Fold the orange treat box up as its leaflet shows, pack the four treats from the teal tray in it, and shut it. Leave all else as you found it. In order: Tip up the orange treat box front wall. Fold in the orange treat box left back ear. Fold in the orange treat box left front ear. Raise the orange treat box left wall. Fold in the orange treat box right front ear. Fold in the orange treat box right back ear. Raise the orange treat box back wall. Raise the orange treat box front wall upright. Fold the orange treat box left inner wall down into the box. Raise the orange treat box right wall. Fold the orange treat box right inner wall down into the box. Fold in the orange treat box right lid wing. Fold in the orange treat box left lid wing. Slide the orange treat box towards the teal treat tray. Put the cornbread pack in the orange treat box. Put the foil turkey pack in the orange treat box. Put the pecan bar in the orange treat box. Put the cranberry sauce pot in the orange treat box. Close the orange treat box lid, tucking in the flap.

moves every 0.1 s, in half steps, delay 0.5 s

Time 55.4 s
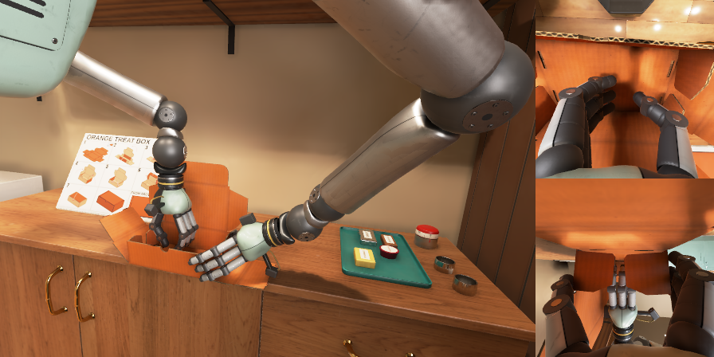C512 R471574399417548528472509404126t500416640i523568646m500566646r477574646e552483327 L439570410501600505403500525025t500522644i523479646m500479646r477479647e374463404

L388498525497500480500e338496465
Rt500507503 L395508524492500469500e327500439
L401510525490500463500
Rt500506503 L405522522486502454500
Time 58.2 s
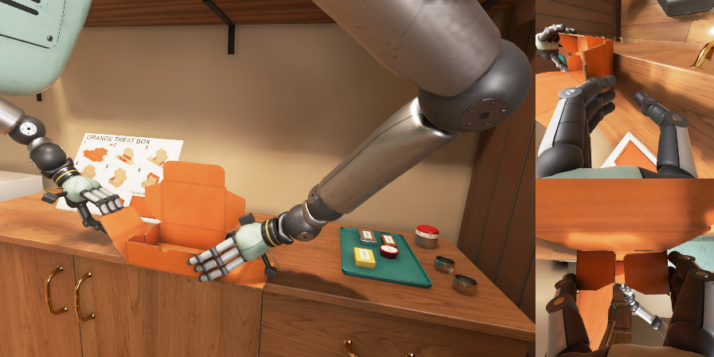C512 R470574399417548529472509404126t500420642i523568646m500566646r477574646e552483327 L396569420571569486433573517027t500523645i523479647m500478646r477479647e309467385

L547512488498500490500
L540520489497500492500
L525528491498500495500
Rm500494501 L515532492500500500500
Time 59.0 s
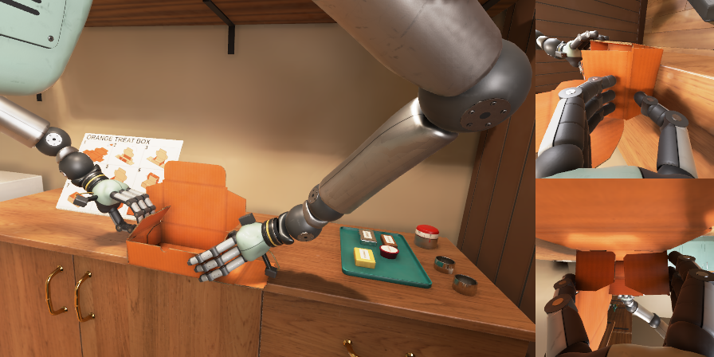C512 R470574399417548529472508404126t500419642i523568646m500566647r477574646e552483327 L420567415581555479447584514027t500523645i523479647m500479646r477479646e318477388

Rt500505503 L519508490516500565500i500503500r500502500
Rm500495502 L516514490516500565500m500503500
L514518491516502560500r500502500
Rm500495501 L511518492514502555500r500502500
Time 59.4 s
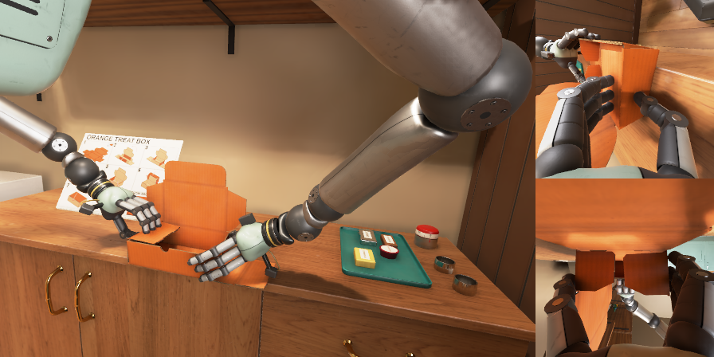C512 R470574398417549529472509404126t500419642i523568646m500565646r477574646e552483327 L421572414574565482437576516027t500522645i523477647m500477647r477477647e322473392

Rt500505502m500495501 L507516495512500542500i500502499
Rt500504502 L504514497509500530500
L501512498506500519500t500496500
Rt500503501 L499510497503500511500
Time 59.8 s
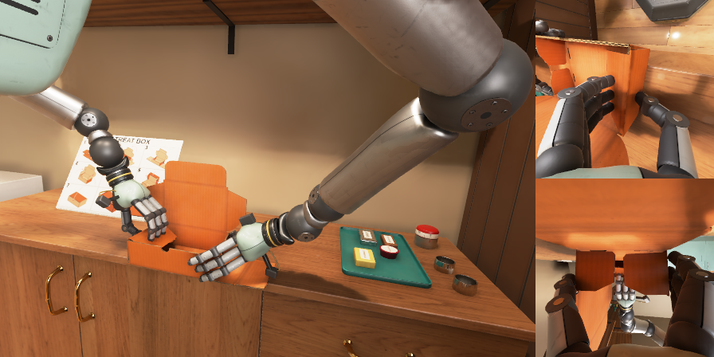C512 R471574399417548529472509405126t500419642i523568646m500566647r477574646e552483327 L424573414537592490410539522029t500524645i523478647m500478647r477478647e340465402

L496510498502500505500t500495499
Rt500503501 L496508498501500503500t500494499i500500501
hold
Rm500496501 Lt500494499i500500501m500499500
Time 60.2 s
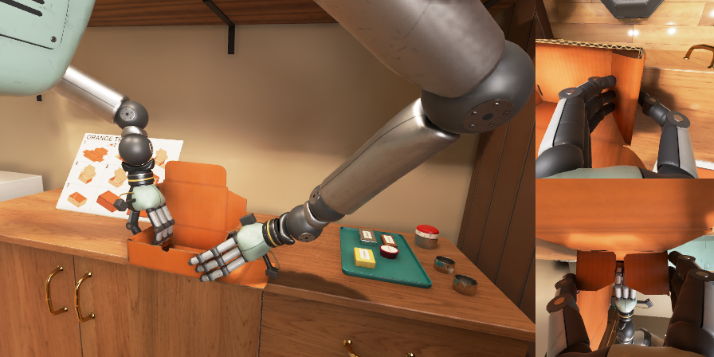C512 R471574399417548529472509405126t500419642i523568646m500566646r477574646e552483327 L426576413511599497404511525029t500526646i523480646m500479647r477479647e357464405

Lr500500499
Lt500494498
Rt500504502 Lt500493498i500500499
Lt500496499i500501500m500503500r500499500
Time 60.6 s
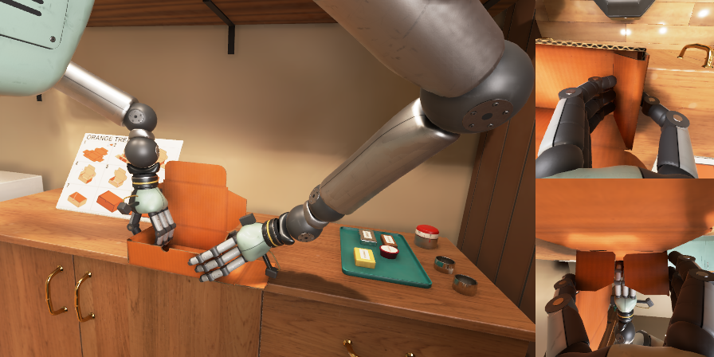C512 R471574399417548529472509404126t500419642i523568646m500566646r477574646e552483327 L425577413507600498403507525028t500525646i523479646m500479647r477479647e359464405

L499500497t500498500m500501500
Lt500487496i500507498m500506498r500505499
L496500500499500497500t500476490i500512496m500511496r500511497
Rt500505502 L494502499498500495500t500470486i500515495m500514495r500514496
Rm500496501 L494498499t500474488
R494498499 L494496499500500496500i500513496m500511497r500511497
Rm500496501 L493498501498500495500t500476489m500511497e487494500
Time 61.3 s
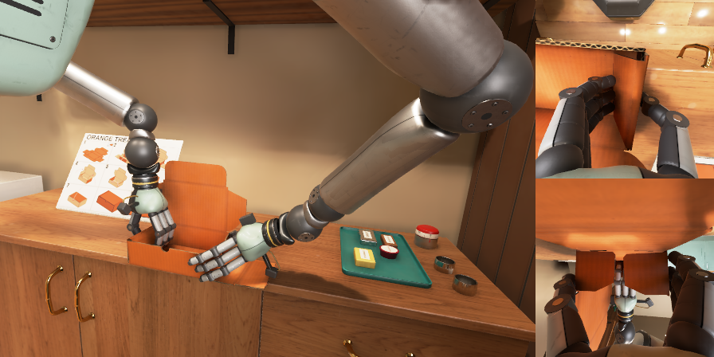C512 R471574399417548529472509404126t500419642i523568646m500566646r477574646e552483327 L425577413507600498403507525027t500525645i523479647m500479647r477479646e359464405

Rt500505503 L493498501498502495500i500512496m500510497r500510497
Rt500505503 L496496500500502496500t500477489i500511496m500510497r500509497
L497496501500500496500i500511496r500508497
Rt500506503 L500496500i500510497m500508497r500508497
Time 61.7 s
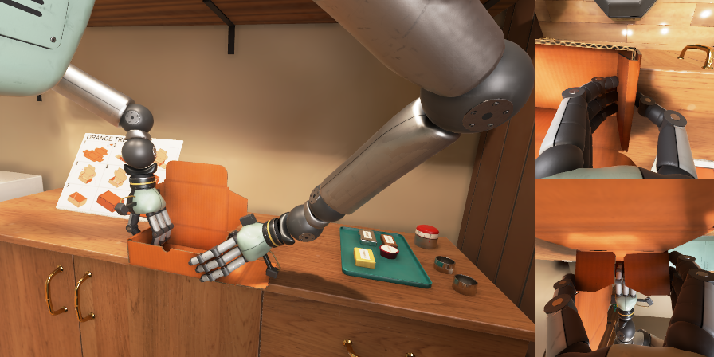C512 R471575399417548529472509405126t500419642i523568646m500566646r477574646e552483327 L424578413509600498403510524014t500517643i523485645m500485645r477486645e356465405

hold
Rm500495502 Lt500480490m500509497
hold
hold
